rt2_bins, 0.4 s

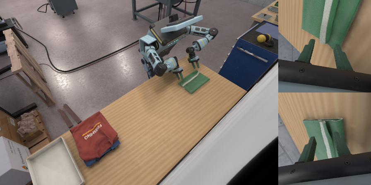R 428 -113 79, 67 -1 -74, -74 1 -67, 41. L 431 156 77, 67 0 -75, -75 0 -67, 45. Base. Camera 959 -1087 1207, -48 37 -80, 64 77 -3

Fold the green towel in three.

0 130 133 130 130 179 128 107 130 122 130 128 179 128 108 128 128 128
